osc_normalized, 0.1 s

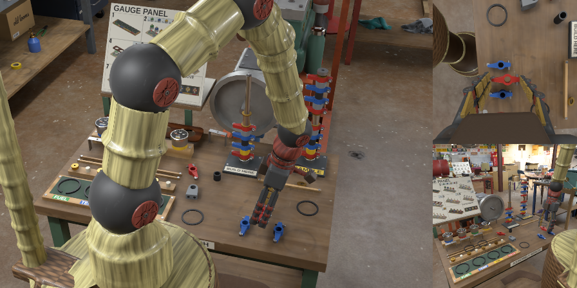R 454 -139 845, -2 22 -98, 99 13 1, 72. Camera -550 -412 1806, 75 31 -59, 39 -92 2

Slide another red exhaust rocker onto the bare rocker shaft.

[0.102, 0.069, 0.133, 0.001, -0.005, -0.146, 0.07]
